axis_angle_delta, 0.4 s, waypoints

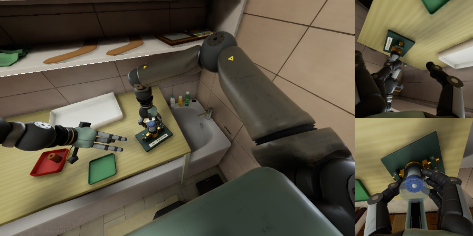R 584 -53 124, 1 1 -100, -3 -100 -1, 47, tips 0 -32 145, 23 26 145, 0 33 146, -23 24 145. L 524 157 205, 40 -41 -82, 71 70 -1, 54, tips 0 37 144, 23 -102 129, 0 -35 146, -23 -102 129. Base. Camera 129 -28 663, 62 -26 -75, -38 -92 0

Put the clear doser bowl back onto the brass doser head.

right position: 0.2 0.1 -0.1; rotation: 0.00 0.01 -1.00 52.1; gripper: 3.3; thumb: 0.0 1.5 -0.3; index: 0.0 -0.5 -0.1; middle: 0.0 -1.5 -0.3; ring: 0.0 -0.2 -0.1
left position: 0.0 0.0 0.0; gripper: 5.5; index: 0.0 0.1 0.0; middle: 0.0 0.0 0.0; ring: 0.0 0.1 0.0
base: 0.0 0.0 0.0
